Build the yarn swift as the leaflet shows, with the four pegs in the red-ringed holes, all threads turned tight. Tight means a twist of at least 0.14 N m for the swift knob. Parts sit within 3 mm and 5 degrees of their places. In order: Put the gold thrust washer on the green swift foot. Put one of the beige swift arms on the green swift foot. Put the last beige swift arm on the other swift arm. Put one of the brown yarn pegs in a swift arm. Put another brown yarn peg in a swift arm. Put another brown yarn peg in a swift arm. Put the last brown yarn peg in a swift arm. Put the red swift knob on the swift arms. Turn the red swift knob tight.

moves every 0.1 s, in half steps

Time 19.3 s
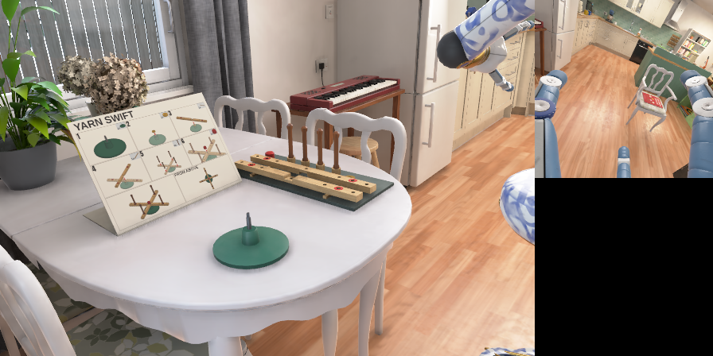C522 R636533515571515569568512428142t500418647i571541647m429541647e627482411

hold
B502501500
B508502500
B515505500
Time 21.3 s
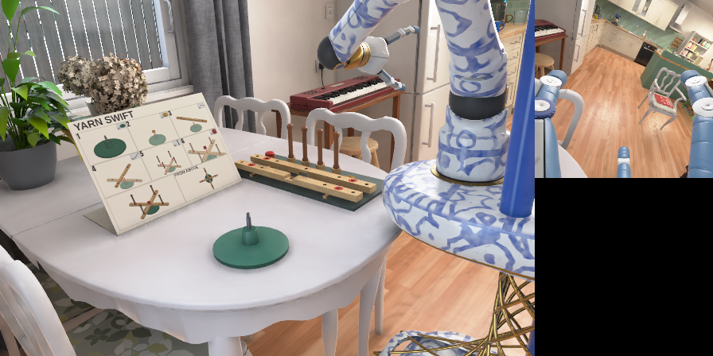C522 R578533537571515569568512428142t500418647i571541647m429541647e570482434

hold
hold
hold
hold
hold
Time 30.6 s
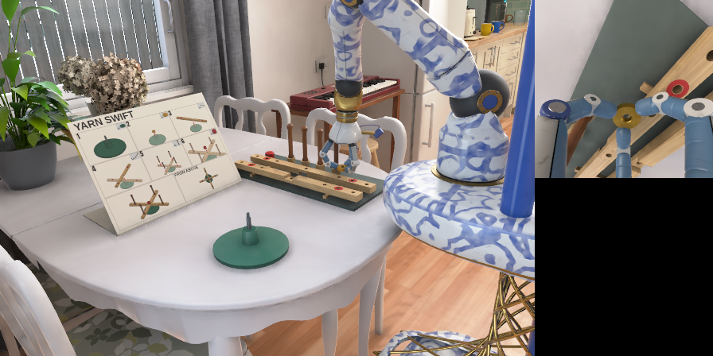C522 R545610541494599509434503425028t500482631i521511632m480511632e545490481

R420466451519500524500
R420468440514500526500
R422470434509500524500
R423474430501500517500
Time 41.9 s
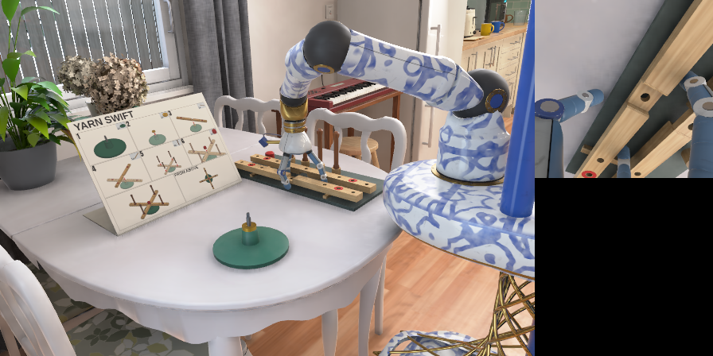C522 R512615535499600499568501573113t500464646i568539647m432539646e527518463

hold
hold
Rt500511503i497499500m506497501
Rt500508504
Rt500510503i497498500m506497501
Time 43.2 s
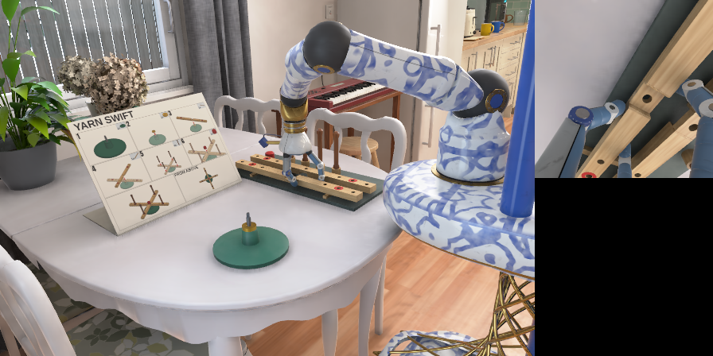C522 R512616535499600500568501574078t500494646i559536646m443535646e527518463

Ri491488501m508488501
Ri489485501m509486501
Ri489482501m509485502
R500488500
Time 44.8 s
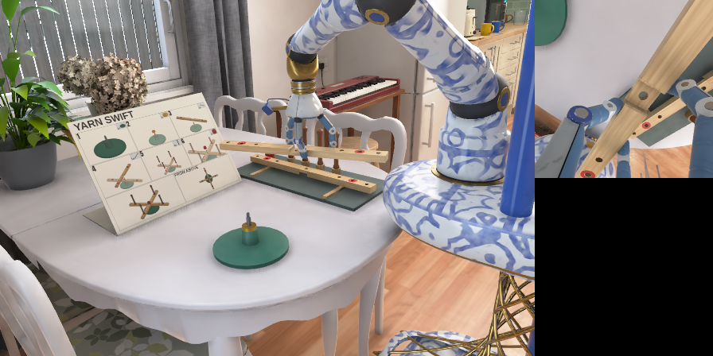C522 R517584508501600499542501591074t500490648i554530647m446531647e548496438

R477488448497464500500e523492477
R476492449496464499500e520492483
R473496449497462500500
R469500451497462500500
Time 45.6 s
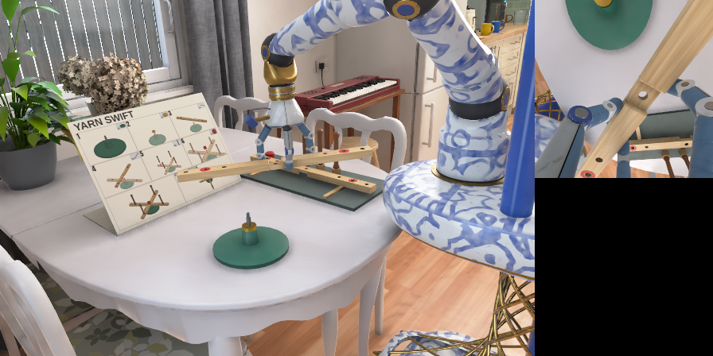C522 R505583487503600497490504599074t500490648i554530647m446531647e555495431

R467510455497464500500
R466510454496464502500
R465512455496464502500
R465514458496464502500
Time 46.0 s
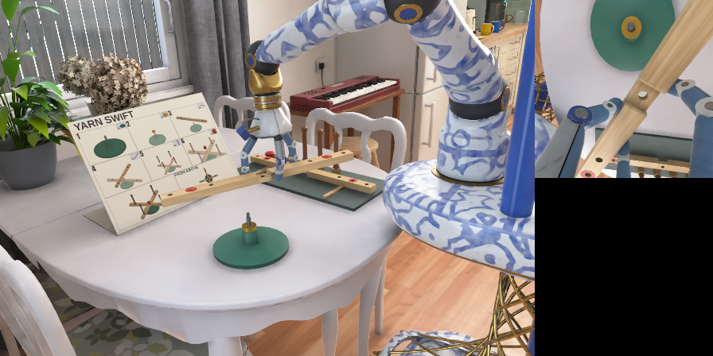C522 R497586475505600496460506591074t500490648i554530647m446531647e554497430

R466516457496464502500
R469518457496464502500
R472520459496464502500
R477518466496470502500
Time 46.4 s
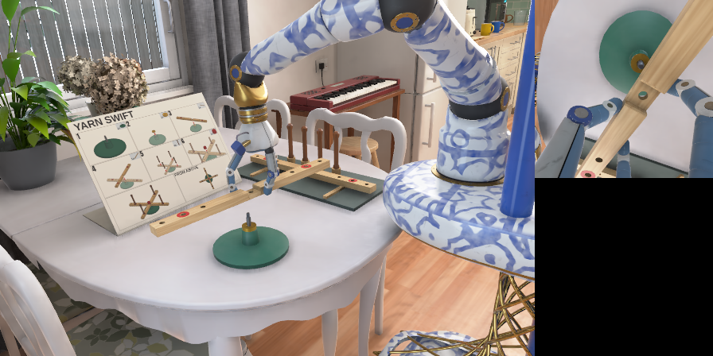C522 R490591466507600495436508576074t500490648i554530647m446531647e551500430

R484516473496478502500
R492510482497486503500
hold
hold
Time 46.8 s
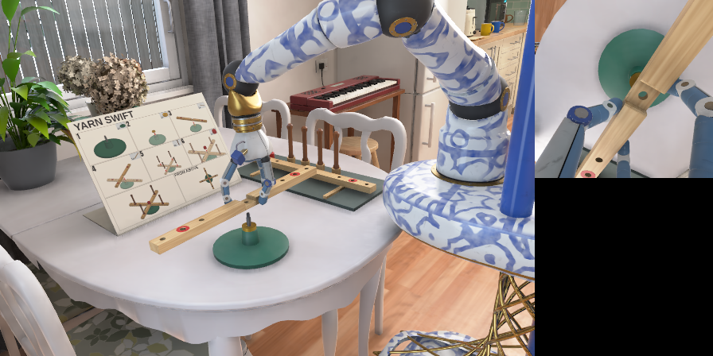C522 R488593461506600494427509568074t500490648i554530647m446531647e550501429

hold
hold
hold
R503512503503500503500
R506526502503500505500
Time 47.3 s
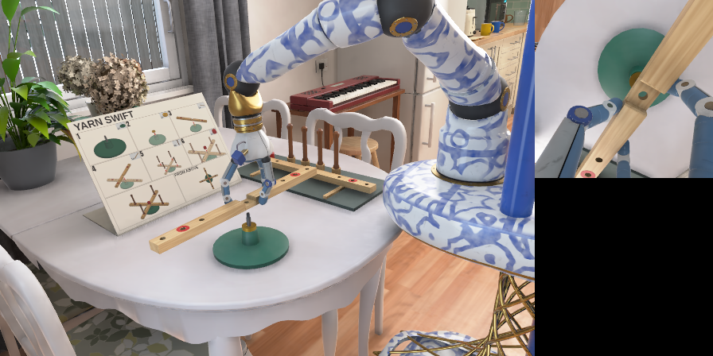C522 R488594462506600495427508568074t500490648i554530647m446531647e551501429

R504526501
R501520498
R500516500502500501500
R500516500
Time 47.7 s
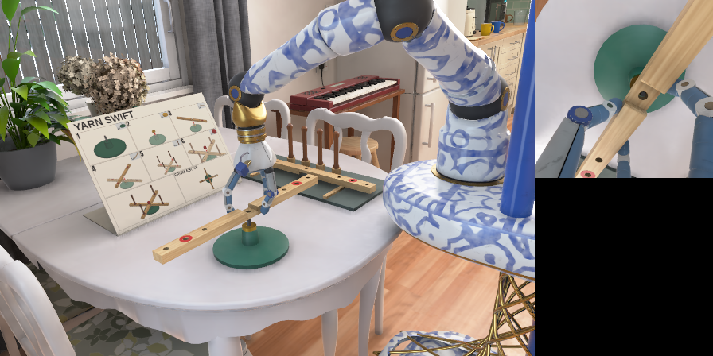C522 R488600462504600496427506568074t500490648i554530647m446531647e550503428

R500518500
R502520501
R502518501
R502516501
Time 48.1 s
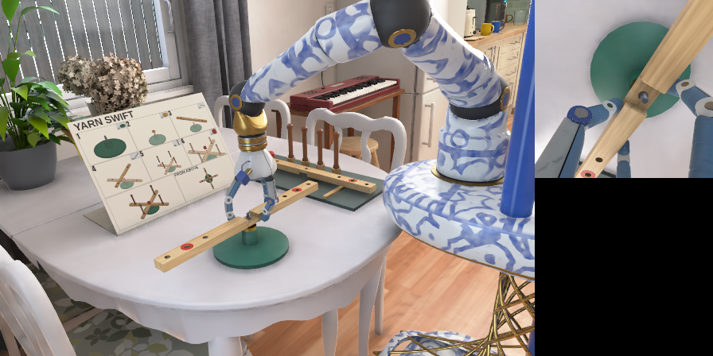C522 R488604462504600496427505568074t500490648i554530647m446531647e549505427

R502510501
R502504501
hold
hold
Rt500491498i505503501m495503501
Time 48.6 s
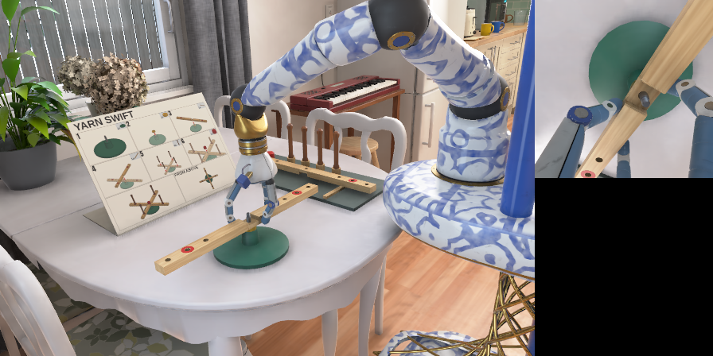C522 R488605462503600496427505568074t500490648i554530647m446531647e548506427

Ri506503501m496502501
Rt500491498i506503500m496503501
Rt500488499i506504500m494503500
Rt500491501i506504500m494504500
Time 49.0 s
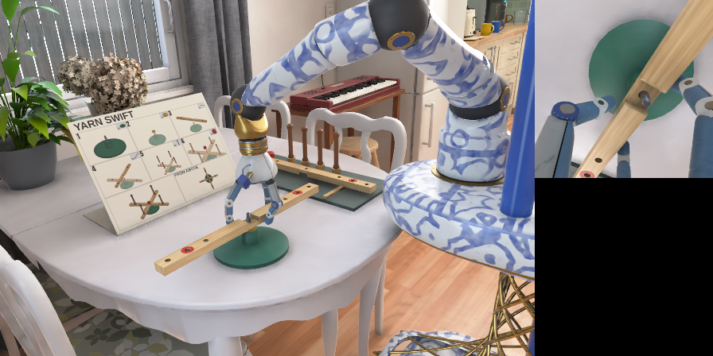C522 R489606462503600496427505568087t500480646i559533647m442533648e548506427

Rt500496501i505504500m493504499
Ri505504499m494504499
Rt500502500
hold
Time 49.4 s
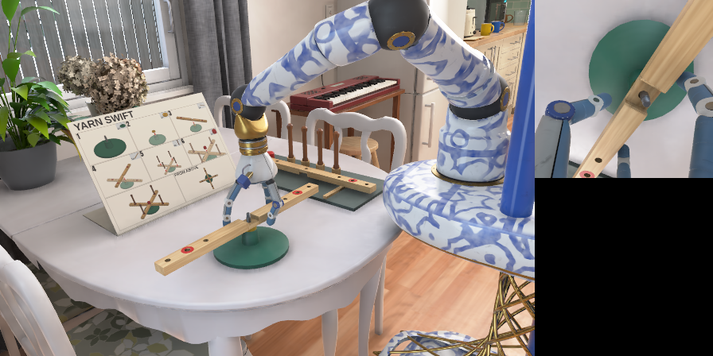C522 R488606462503600496427505568105t500475646i568539646m432539647e548506427

Ri501501500
hold
R500500500
R500496500
R500480500
R502460501500502500500
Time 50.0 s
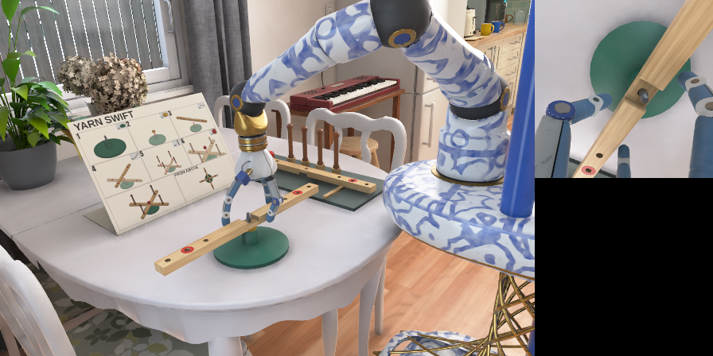C522 R488603462503600496427505569105t500475646i568539647m432539647e549505427

R508456512500508506500
R512460526501516514500
R518470537501522520500
R521482545503524521500
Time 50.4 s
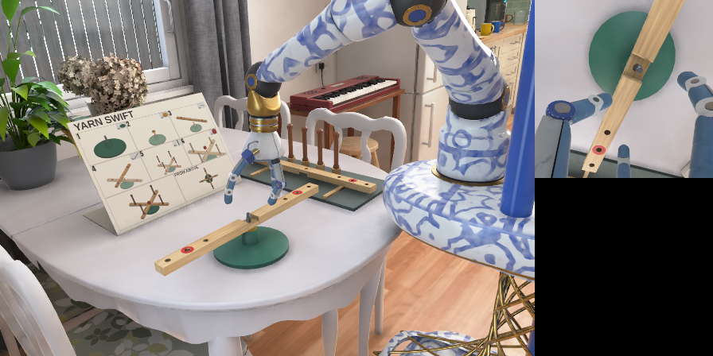C522 R491595468491600497437497578105t500475646i568539647m432539647e555497428

R524490551503528521500
R526494552501528520500
R527494554501528520500
R526496558501530520500
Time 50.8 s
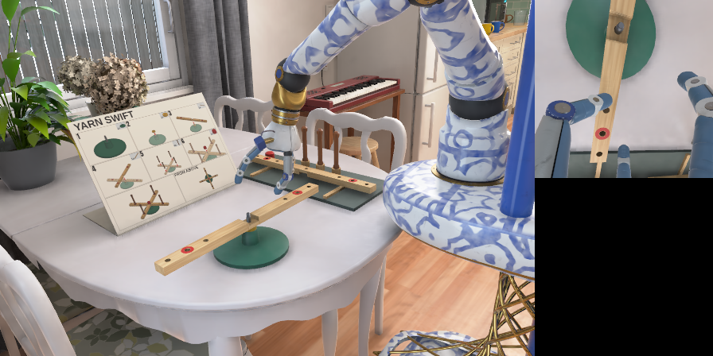C522 R496593480475597501456488589105t500475646i568539647m432539647e560490431

R528500559500532516500
R529500563499534510500
R530502566499534507500
R528504568499534504500
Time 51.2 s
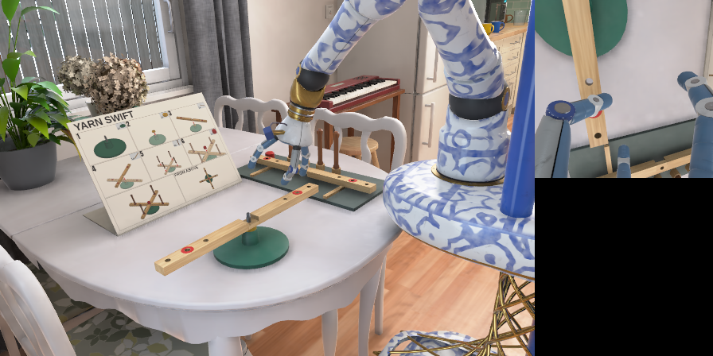C522 R502594495468595507481487597105t500475646i568539647m432539647e561487436

R528504568496536502500
R528506568496536502500
R528508568496536502500
R528510568497536500500
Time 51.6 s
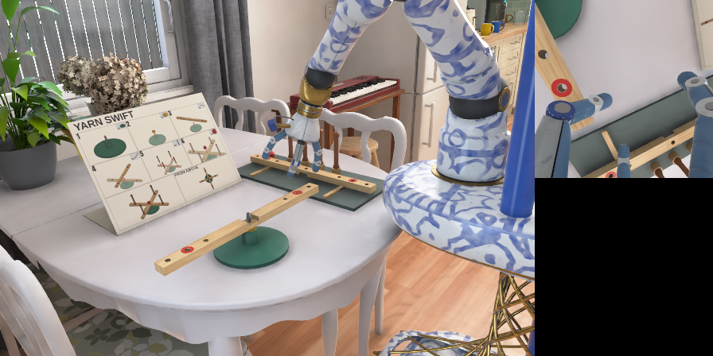C522 R509595510470595512509491599105t500475646i568539647m432539647e555488441

R528510568496534499500
R528510568494534498500
R527512566493534496500
R525512562491534492500
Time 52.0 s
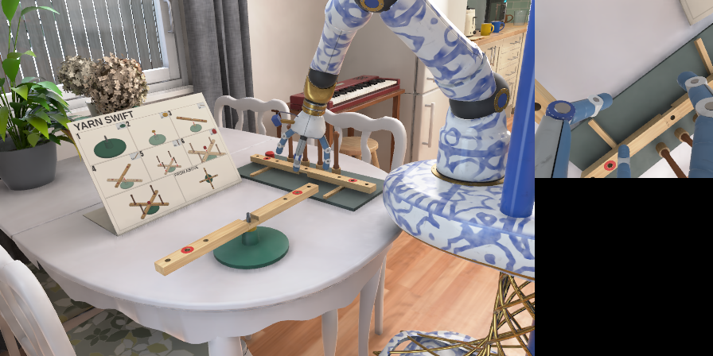C522 R515598525475596514534495594105t500475646i568539647m432539647e547492449

R525512562491532489500
R524514561489530488500
R522514557486530485500
R522514554485528484500
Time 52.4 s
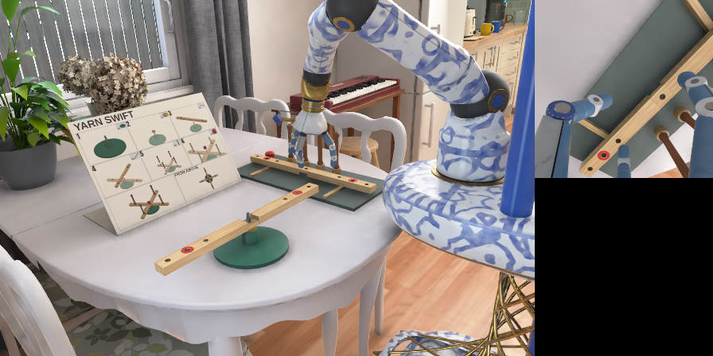C522 R520601538488599509555499584105t500475646i568539647m432539647e538500459

R519516551486526485500
R517518547486524488500
R512516535488520489500
R509510524492514491500
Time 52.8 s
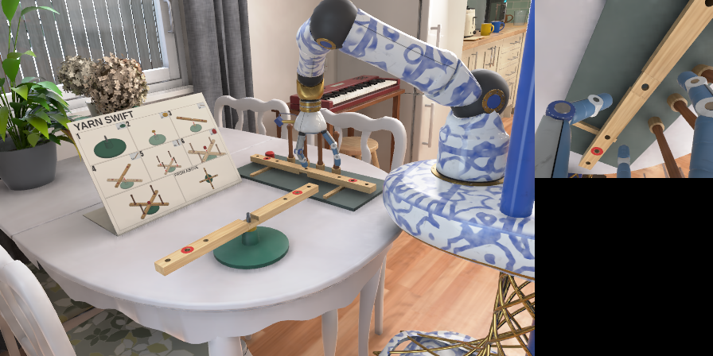C522 R524605546499600500568501573105t500475646i568539647m432539647e531508471

R504504511
hold
hold
R500500500
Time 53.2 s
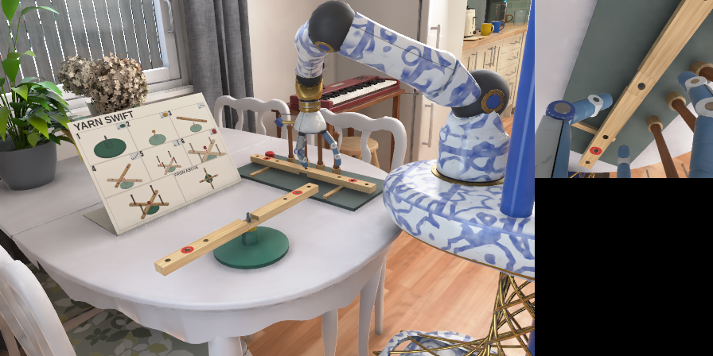C522 R524605547500600500569501572105t500475646i568539647m432539647e531510473

R500502500
R501516498
R501530498499502502500
R500534500
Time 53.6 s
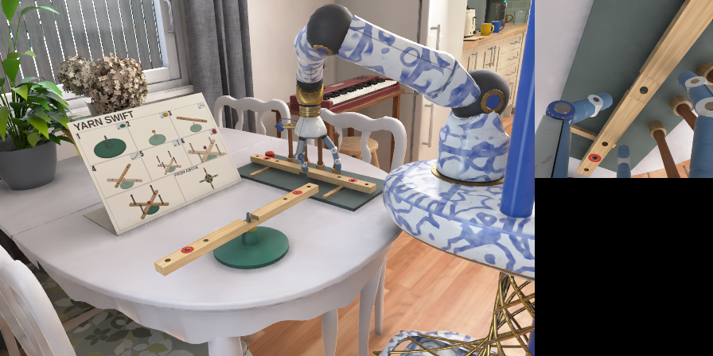C522 R524610547499600499570501572105t500475646i568539647m432539647e530511474

R502532501
R500528500
R500524500
R500516500
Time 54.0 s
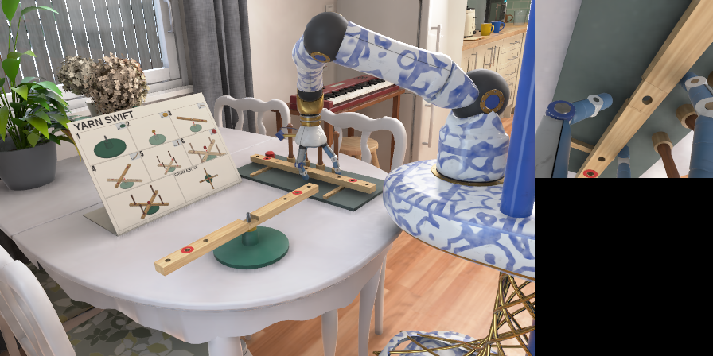C522 R524615547499600499570502572105t500475646i568539647m432539647e528515476

hold
hold
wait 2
Rt500510500i496498500m503499499
Rt500511501i495497501m504498500
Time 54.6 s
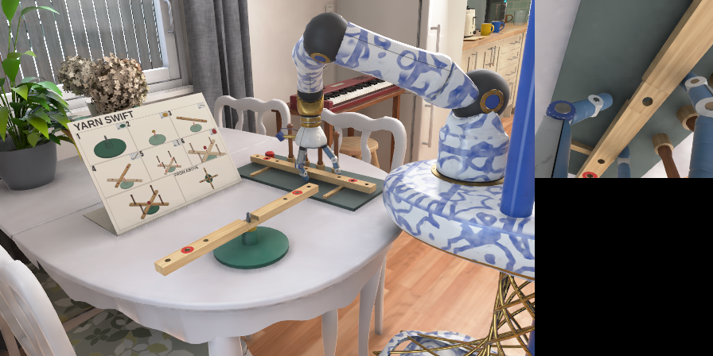C522 R524616547499600499570502572102t500477646i567538647m433539647e528515476

Rt500512500i495497500m504498500
Rt500515497i495497500m506497500
Ri495497500m506497500
Ri495497500m506497500
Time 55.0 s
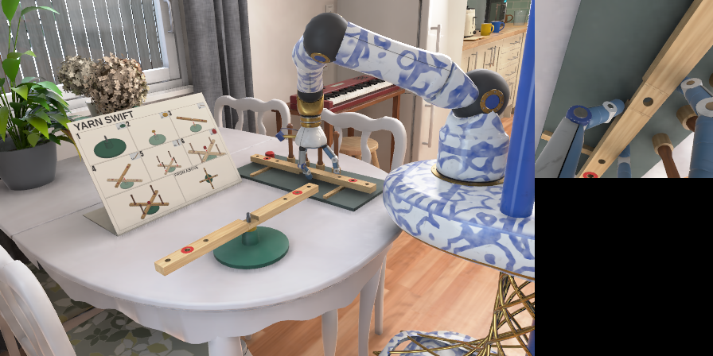C522 R524616547499600499570502572084t500492646i561535647m439536647e528515476

Rt500509496i494496500m506495500
Rm506492501
Ri494494500m507490501
Ri494492500m507487501
Ri493490500m508485501
Ri492487500m509484500
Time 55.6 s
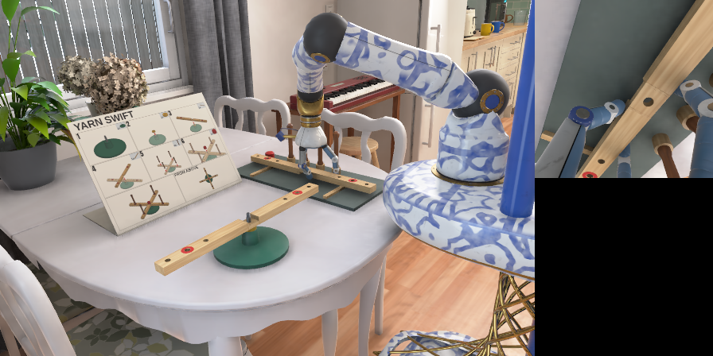C522 R524616547499600499569502572077t500493646i556534646m442534646e528515476

R500496500
R500480500
R500460497
R495442485
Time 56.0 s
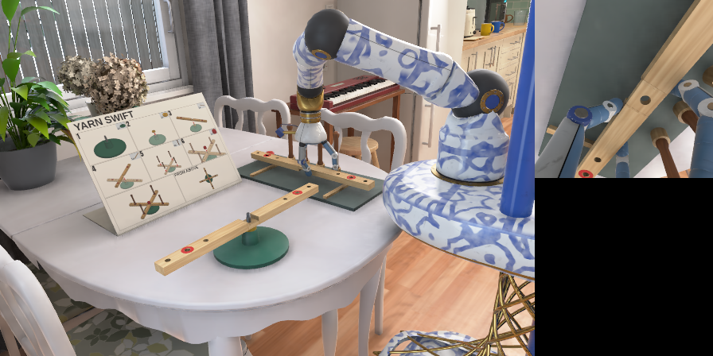C522 R524612547499600499570502572076t500490648i555532646m443530646e529513475

R487430470
R477432445
R470442423499500502500
R463452409
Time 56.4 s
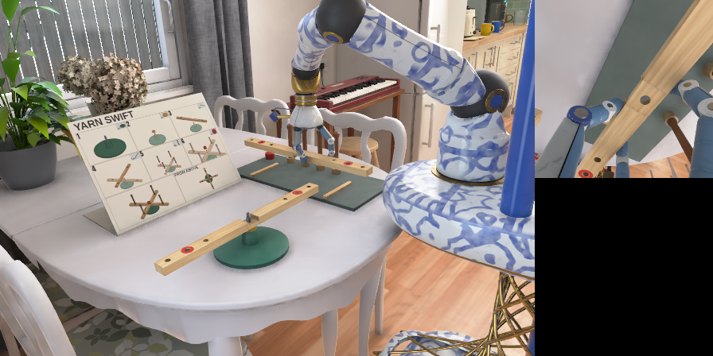C522 R519597535498600499570502572076t500490648i555532646m444530646e534504462

R461462405497498500500
R460470403496498502500
R458476402
R458480399
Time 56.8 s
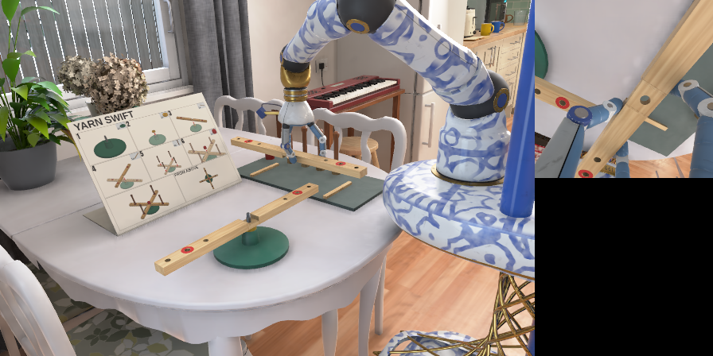C522 R511590514497600498569504572076t500490648i555532646m444529646e542500445

R458486399497500500500
R458490399496500502500
R458492402
R458496399497498503500
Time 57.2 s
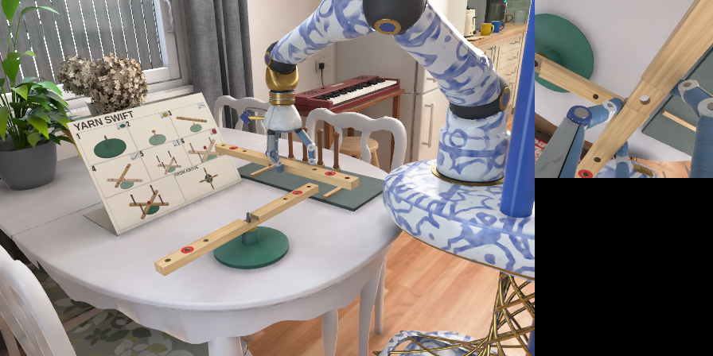C522 R501588491496600496569505572076t500490648i555532646m444529646e550500431

R458500399
R458504399
R458508399496500502500
R460514403
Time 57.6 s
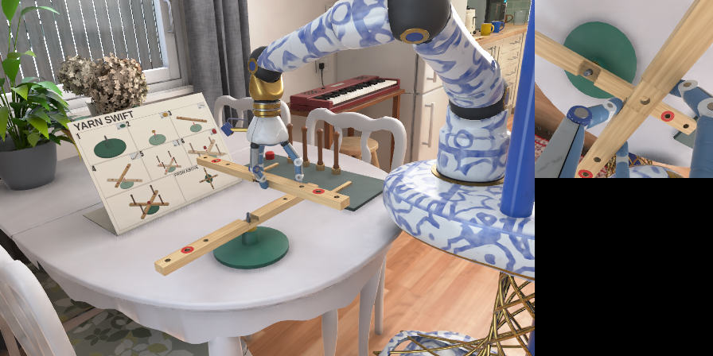C522 R492589469495600495568507573076t500490648i555532646m444529646e555504422

R463516412497500503500
R471518430
R480516453
R489508477
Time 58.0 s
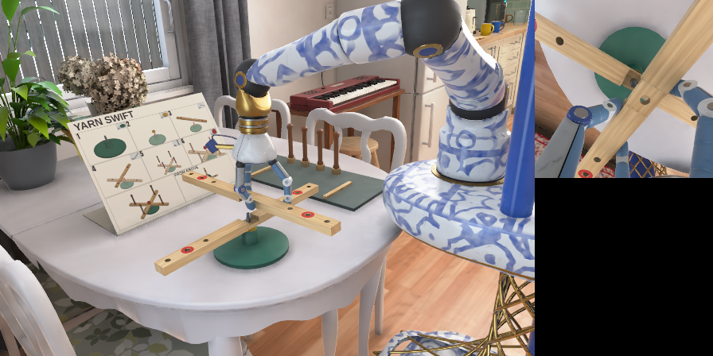C522 R486593453494600494568508573076t500490648i554532646m444529646e556508416

hold
hold
hold
hold
hold
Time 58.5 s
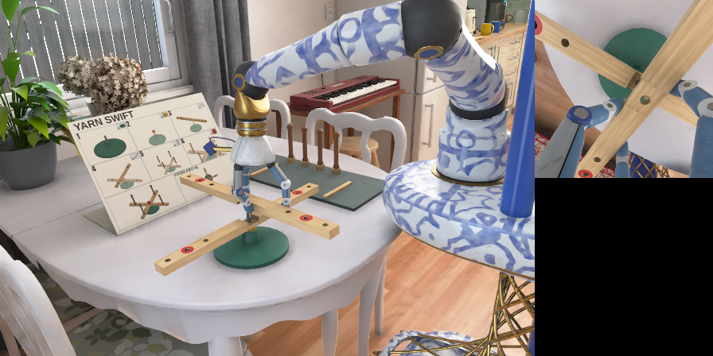C522 R485593452494600493568509573076t500490648i554532646m444529646e557508416

hold
R500498503
hold
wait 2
R500512497502498501500
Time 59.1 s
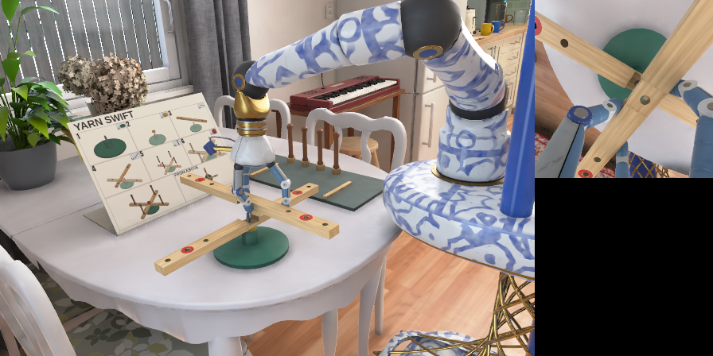C522 R485593452494600493568509573076t500490648i554532646m444529646e556508416

R501526493502496501500
R501530493502496501500
R502526494502496501500
R503522497502498501500
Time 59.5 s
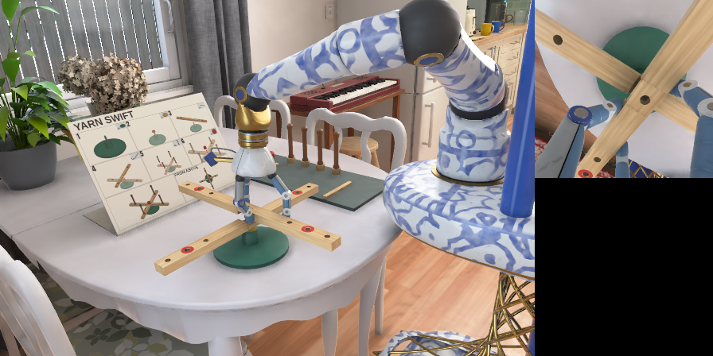C522 R485599451493600494566509574076t500490648i554532646m444529646e556511415

R500518500
R500514500
R500514500
R500516500
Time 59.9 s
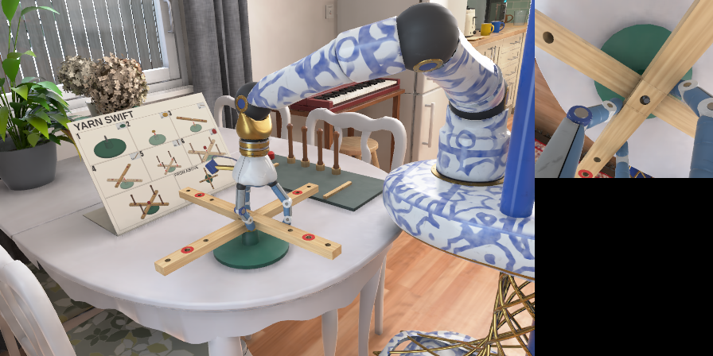C522 R485603451493600495566509575075t500490648i554532646m444529646e555513414

R500518500
R500516500i502500501m502503501
Ri503499502m503505501
Ri503497502m504506501
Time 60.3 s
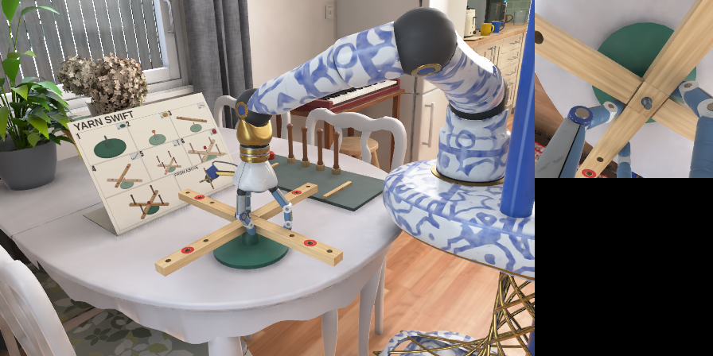C522 R485606451493600495566509575076t500492647i555534646m444533646e554514414

Ri502495502m504500502
Rt500508496i500496501m503495502
Rt500496502i502497501m500496502
Rt500469508i507502500m494500501
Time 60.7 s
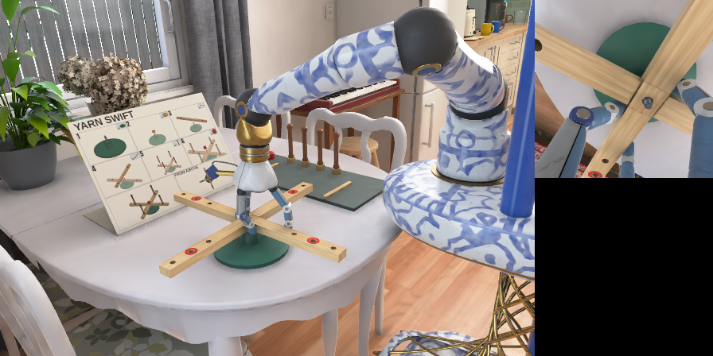C522 R485606451493600495566509575077t500493647i557532648m446539647e554514414

Rt500449507i510505500m490502501
Rt500437499i511508499m485503499
Rt500460496i508507499
R500500500t500475494i504504499
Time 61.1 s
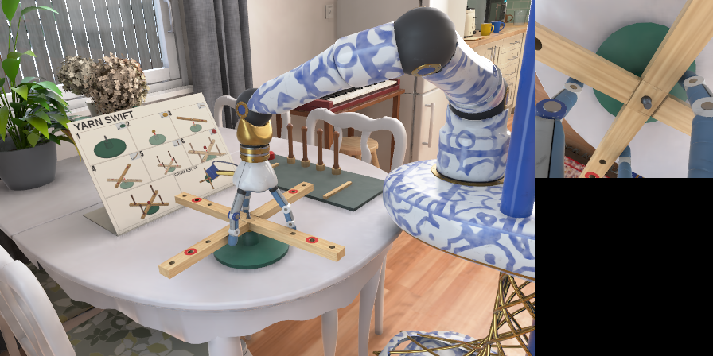C522 R485606451493600495566509575132t500435652i569539648m433541648e554514414

Rt500489496
Rt500492497
R500496500t500502498i498499500m502499500
R500480500t500510499i493496500m507496500
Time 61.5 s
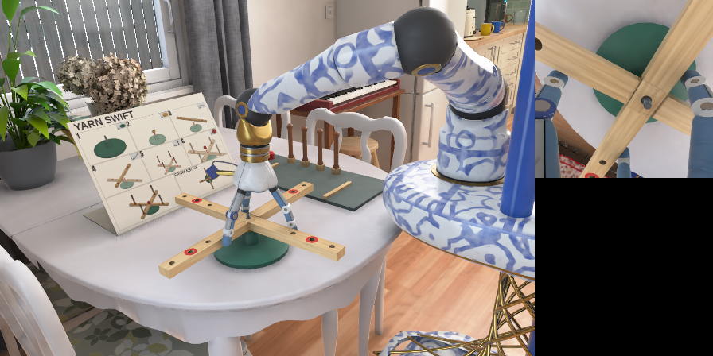C522 R485606451493600495566509575142t500419647i570541647m430540647e555514414

R503462503t500512500i490494500m509494500
R516452522501504508500t500510499i491495499m509495499
R528452544501510517500t500507500i491495499m509495499
R539458564504516522500t500505500i491495500m509495500
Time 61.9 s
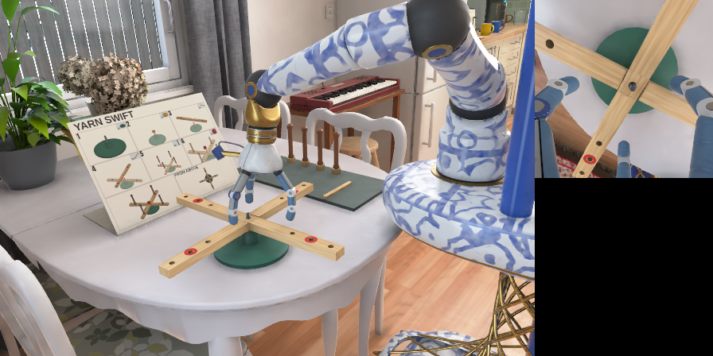C522 R488596455486599495568513572118t500434647i558534647m442534647e560507415

R546468578509518524500t500504500i490494500m510494500
R550474582511518518500t500505500i490494500m510494500e534476495
R551476585514520512500t500507500i490494500m510494500
R549478586513520506500t500508500i490494500m510494500
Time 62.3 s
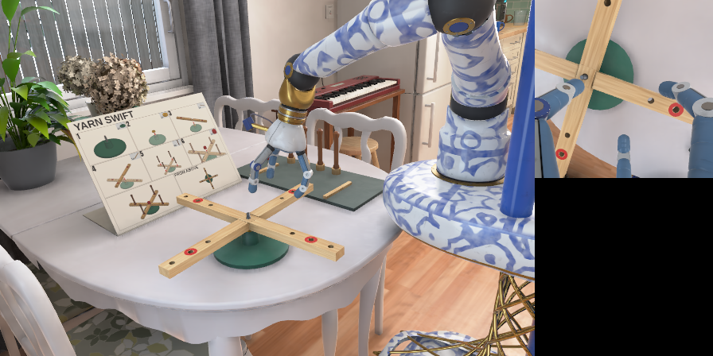C522 R498589473471596505575519563096t500440647i547527647m454527647e567500415

R551480587513520501500t500508500i490494500m510494500
R548482588510520498500t500508500i490494500m510494500
R548482588508520497500t500508500i490494500m510494500
R550484589508518497500t500508500i489494500m511494500e475496523
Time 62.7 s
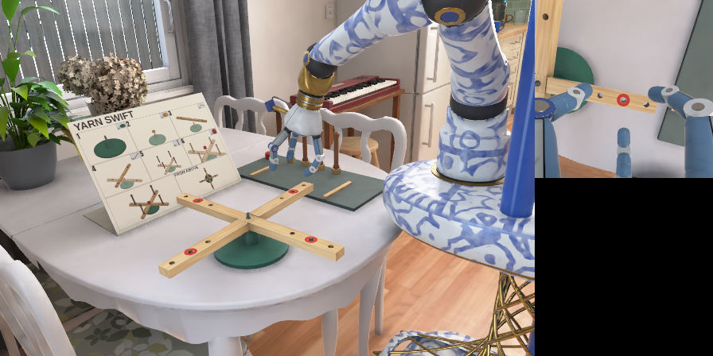C522 R509585493472595515584516553071t500450647i535520647m465520647e566497419

R548484588507518498500t500511500i495497500m505497500e472496526
R549486586504518498500t500512500i495497500m505497500e470492535
R550488589504518498500t500512500
R550488589506520500500t500502499i494497499m506497499
